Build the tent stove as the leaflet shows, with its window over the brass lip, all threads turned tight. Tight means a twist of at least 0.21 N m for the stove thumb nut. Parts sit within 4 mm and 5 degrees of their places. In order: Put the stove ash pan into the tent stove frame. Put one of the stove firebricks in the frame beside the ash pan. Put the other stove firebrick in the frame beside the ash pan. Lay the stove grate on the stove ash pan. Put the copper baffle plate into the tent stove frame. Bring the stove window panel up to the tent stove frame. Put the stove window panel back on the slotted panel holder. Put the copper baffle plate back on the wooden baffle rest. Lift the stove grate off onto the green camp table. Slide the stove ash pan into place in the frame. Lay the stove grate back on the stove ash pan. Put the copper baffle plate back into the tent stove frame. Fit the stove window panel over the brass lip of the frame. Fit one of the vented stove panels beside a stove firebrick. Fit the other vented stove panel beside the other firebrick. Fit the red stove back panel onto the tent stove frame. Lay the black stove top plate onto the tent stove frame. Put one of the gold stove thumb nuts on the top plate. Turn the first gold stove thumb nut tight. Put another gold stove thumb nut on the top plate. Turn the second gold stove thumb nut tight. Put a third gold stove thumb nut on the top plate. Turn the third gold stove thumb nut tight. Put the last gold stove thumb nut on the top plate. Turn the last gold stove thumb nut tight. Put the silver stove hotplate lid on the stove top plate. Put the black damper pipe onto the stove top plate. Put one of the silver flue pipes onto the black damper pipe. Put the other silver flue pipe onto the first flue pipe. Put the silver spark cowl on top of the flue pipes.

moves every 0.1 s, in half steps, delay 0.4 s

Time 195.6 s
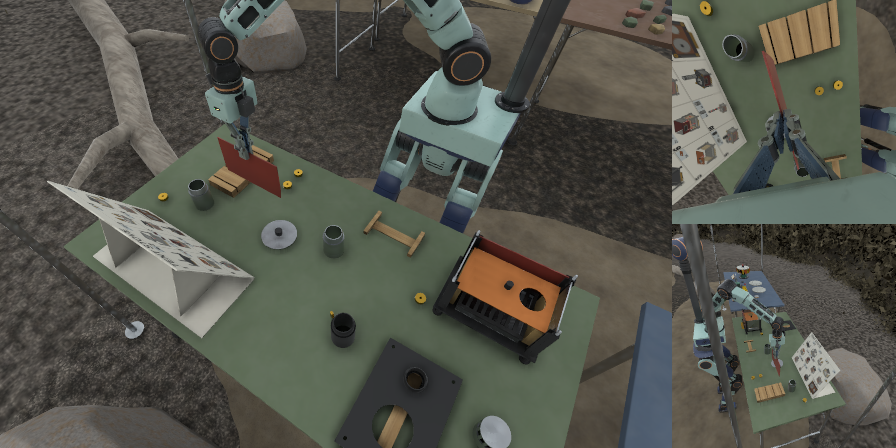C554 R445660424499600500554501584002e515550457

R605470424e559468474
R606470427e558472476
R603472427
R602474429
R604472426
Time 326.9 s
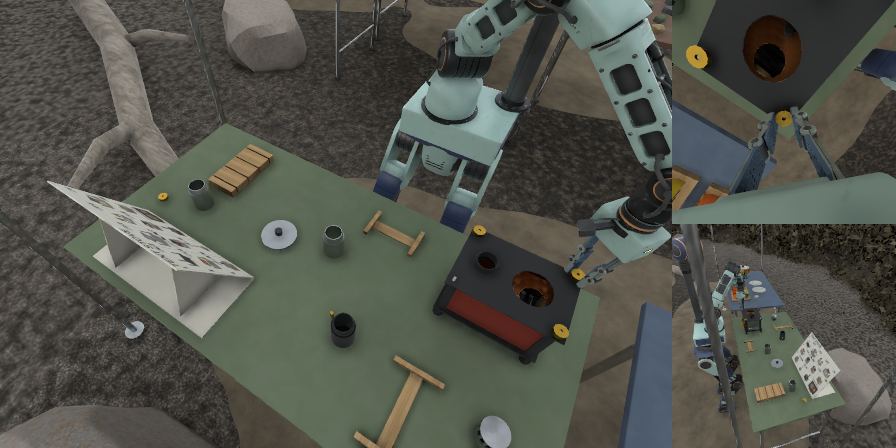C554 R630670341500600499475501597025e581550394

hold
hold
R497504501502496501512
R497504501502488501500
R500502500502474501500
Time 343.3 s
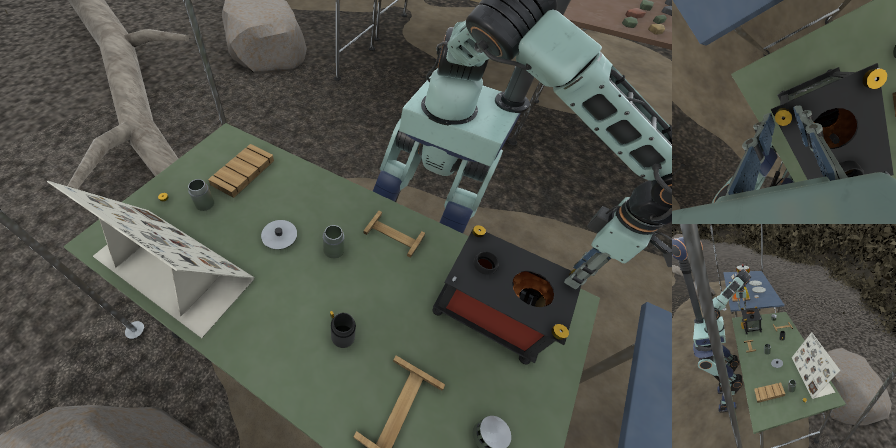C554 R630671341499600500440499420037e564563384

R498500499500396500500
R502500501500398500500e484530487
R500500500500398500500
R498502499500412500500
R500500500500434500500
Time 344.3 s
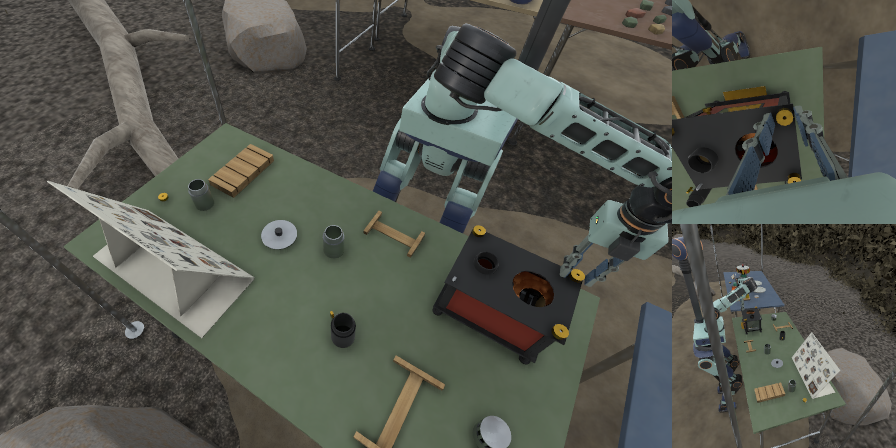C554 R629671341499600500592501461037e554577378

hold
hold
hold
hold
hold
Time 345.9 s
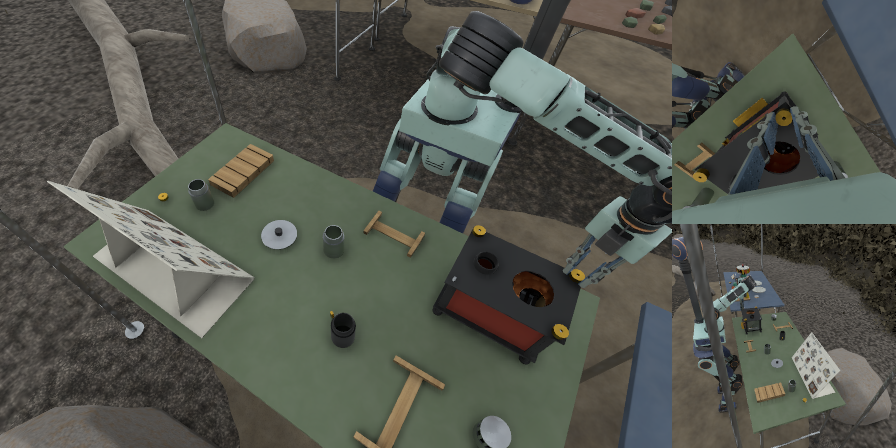C554 R630671341500600500549500413026e557572380

R500502500499604502500
R500502500499604502500
R500502500499604502500e527476514
R500502500499604502500
R500502500501606503500
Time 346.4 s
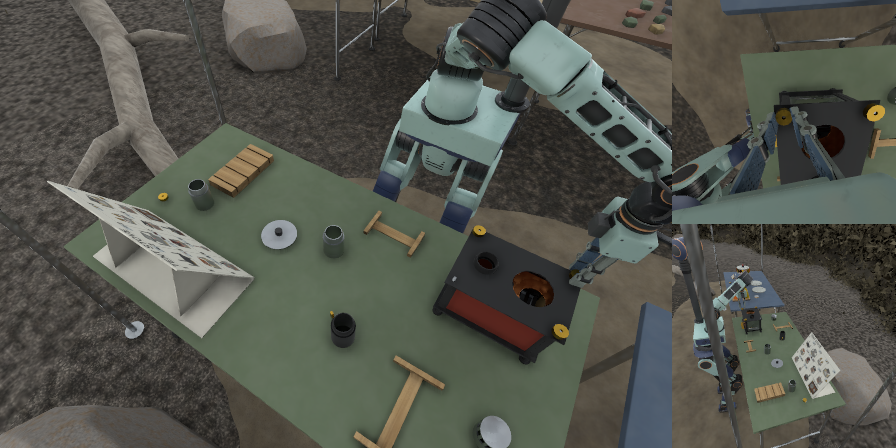C554 R629671341499600500456500410025e562565383

R498502499501602503500
R498502499499602502500e528480515
R498502499499602502500
R498502499501606503500
R498502499501604503500
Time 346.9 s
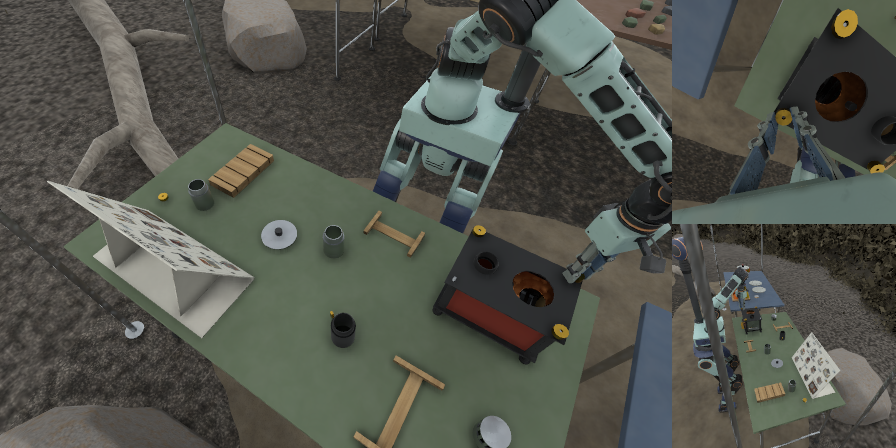C554 R630671341500600500401500486025e569558388

R496502498500604504500e531486514
R496502500500602504500
R496502500501606503500
R496502500501602503500
R496502500501588503500e525492508
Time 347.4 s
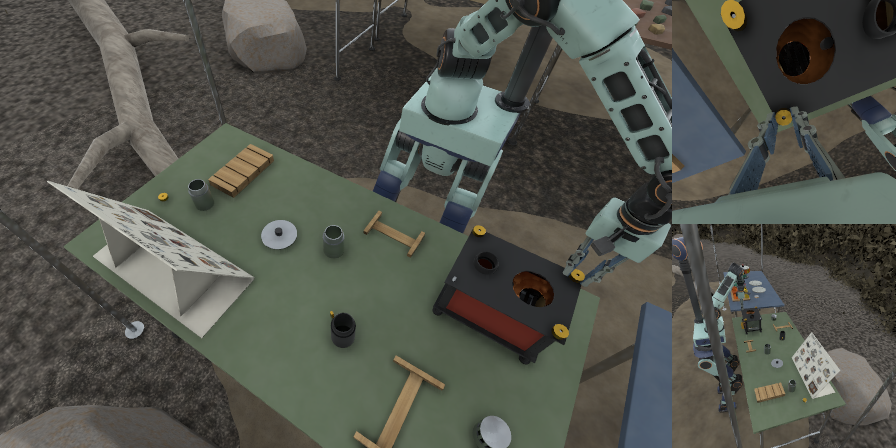C554 R630671341500600500432500574025e578552392

R496502500501566503500
R495502502501536503500
R495502502501512503500
hold
hold
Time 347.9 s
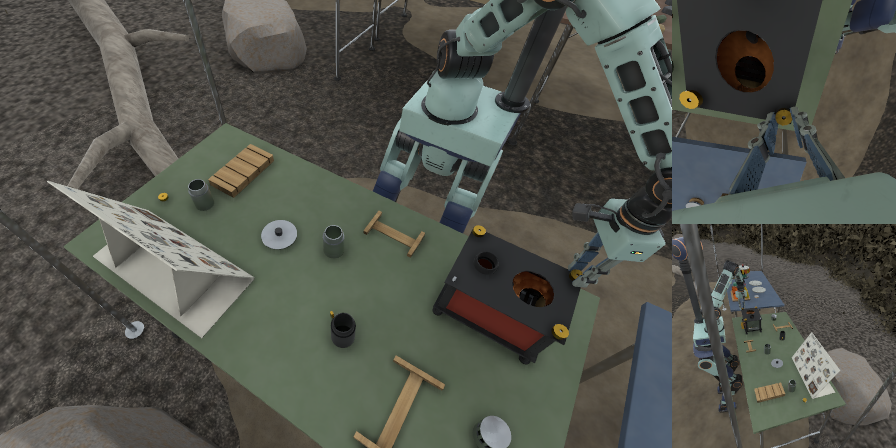C554 R630670340500600499517500598025e585549396

R495502502501496503512
R495502502501488503500
R500502500500474500500
R502500501500456500500
R502500501500430500500
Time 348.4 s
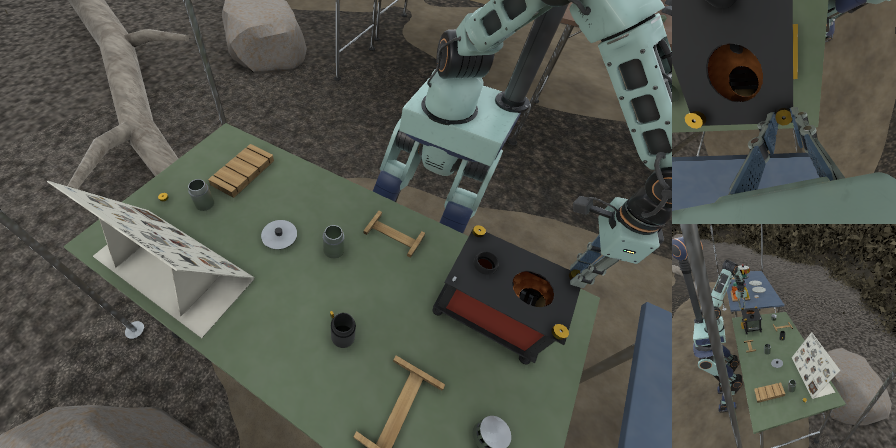C554 R630670340500600499534501594025e586548396

R500500500500408500500e472514485
R500500500500398500500
R500500500501398498500
R502500501501398498500
R500500500501396498500e467520481
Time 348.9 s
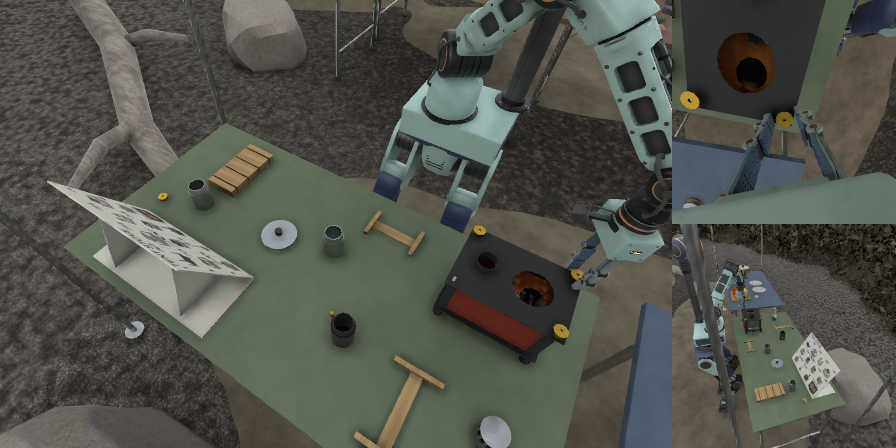C554 R630671341499600499500501600037e584549395

R500500500500396500500
R500500500500398500500
R502500501500396500500e469524482
R500500500501396498500
R498500499501396498500
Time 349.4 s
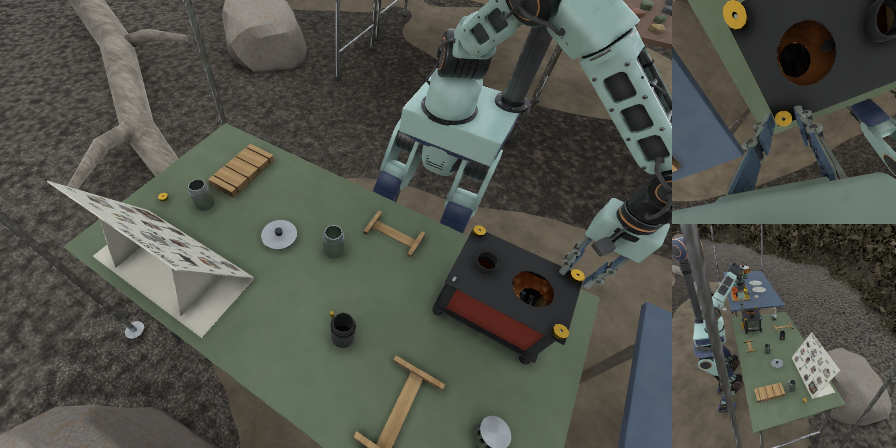C554 R630671341499600500418500557037e576554391

R500500500500396500500
R500500500500396500500e474528484
R500500500500398500500
R501500498501398498500
R500500500501396498500e475532483
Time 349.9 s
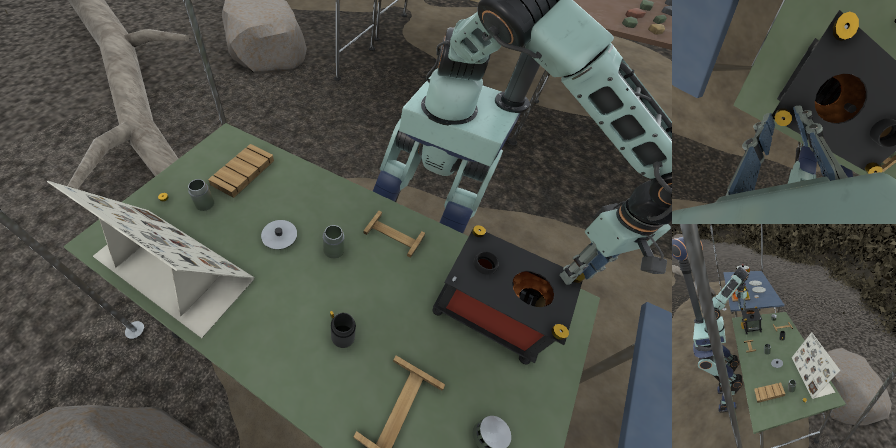C554 R629671341499600500406499465037e568559387

R500500500500396500500
R500500500500398500500
R502500501500412500500e483526489
R500500500500434500500
R500500500500464500500
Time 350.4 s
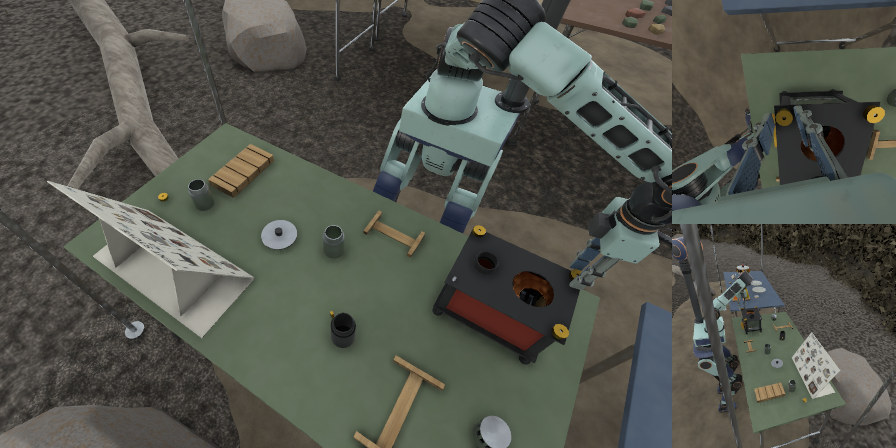C554 R630671341499600500475500403037e561567383

hold
R500500500500498500500
hold
hold
R500500500500500500477
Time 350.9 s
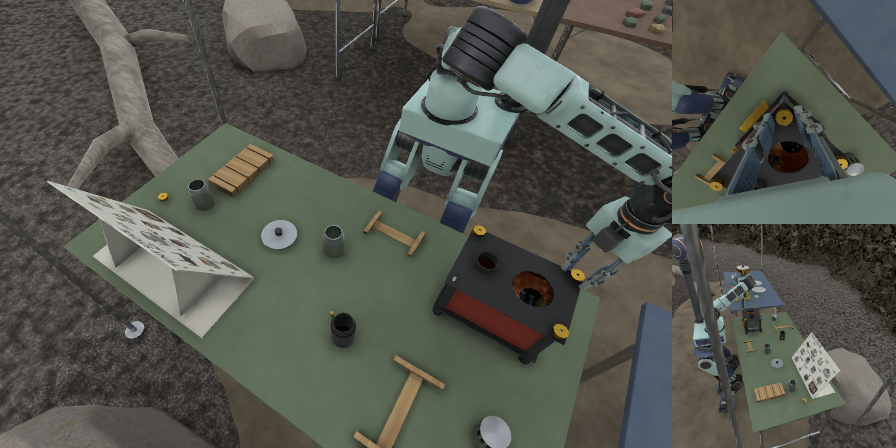C554 R630671341499600500543500410037e557572380

hold
hold
hold
hold
hold
R500500500500504500500
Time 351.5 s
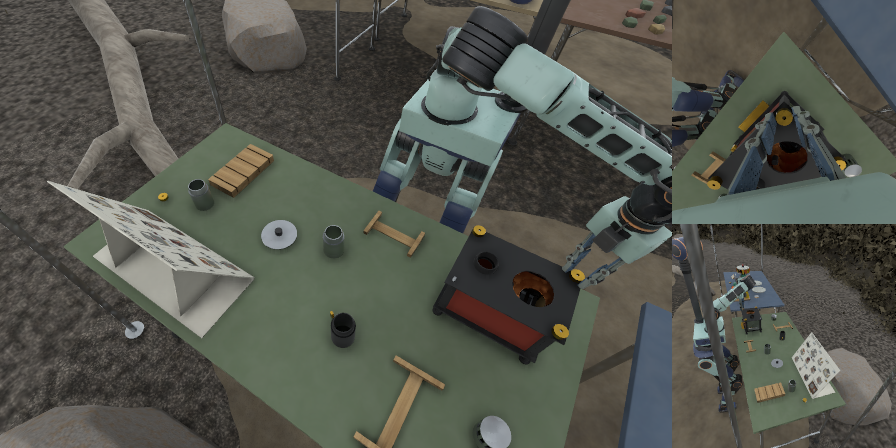C554 R630671341499600500544500410026e557572380

R500500500500524500500
R500500500500548500500
R500500500500574500500e510482507
R500500500500592500500
R500500500500602500500
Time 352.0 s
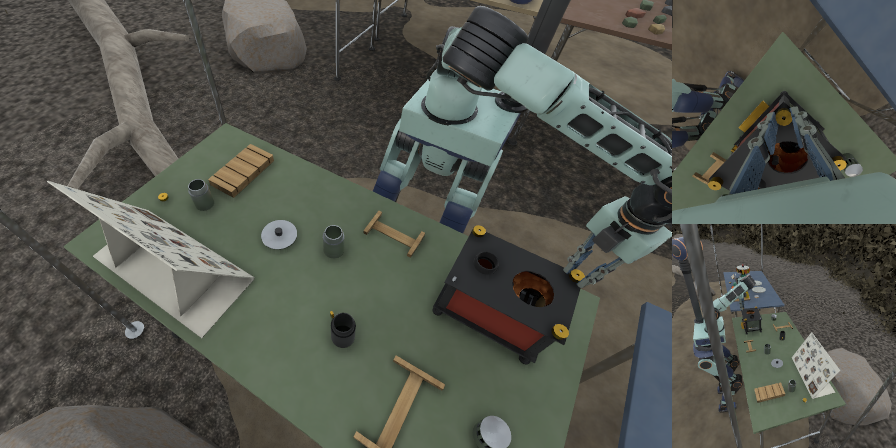C554 R630671341499600500541500409025e557572380

R500502500499604502500e522474514
R500502500501604503500
R500502500502602501500
R500502500499602502500e525474513
R500502500499602502500
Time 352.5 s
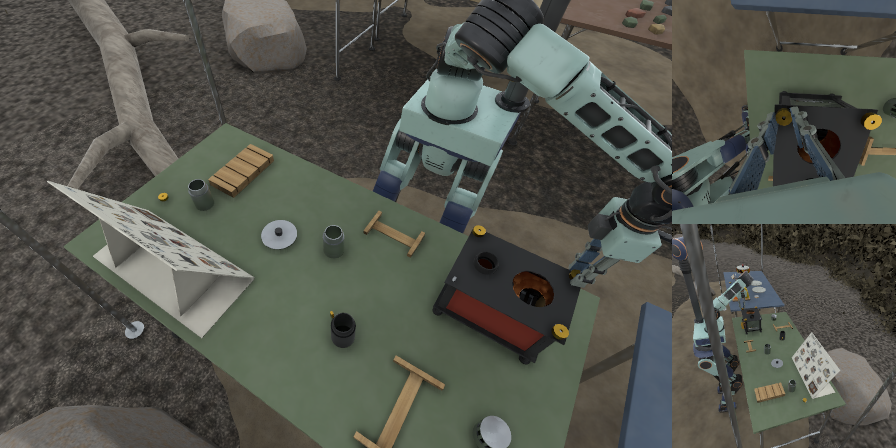C554 R630671341500600500465499406025e561566383

R500502500499602502500
R498502499499602502500
R498502499499602502500e527480514
R498502499501602503500
R498502499501604503500
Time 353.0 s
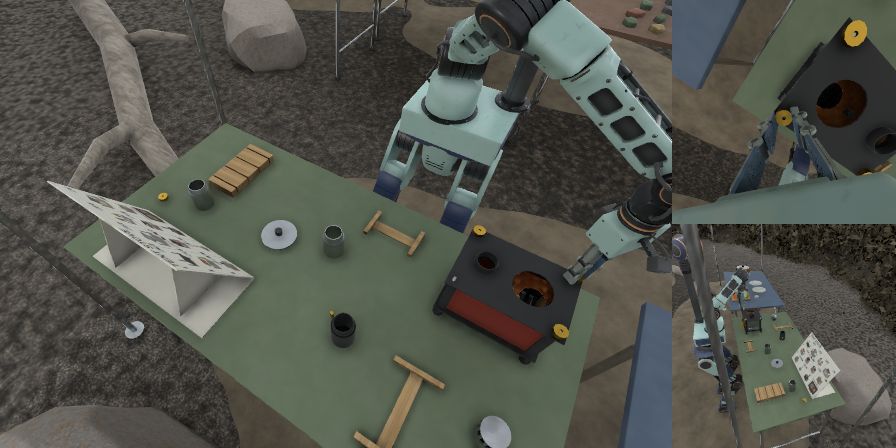C554 R630671341500600500403500475025e567560386

R497502501501600503500
R497502501501584503500
R497502501501564503500e519494507
R497502501499540502500
hold
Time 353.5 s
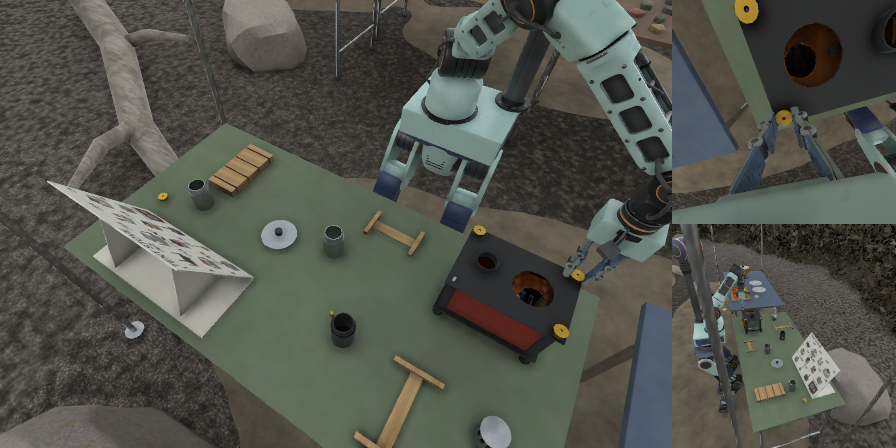C554 R630671341500600500424500565025e575554391

hold
hold
R497502501501502503522
hold
hold
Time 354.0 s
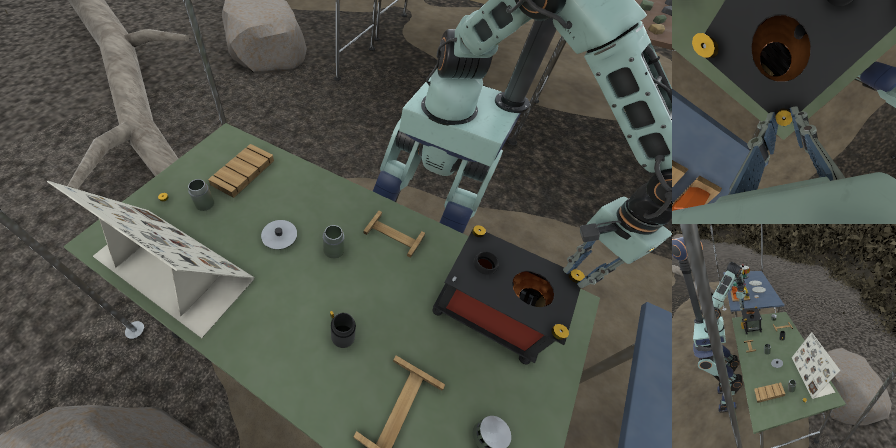C554 R630671340500600499455501589025e579551393

hold
hold
hold
R502492501
R502476501
R492458503
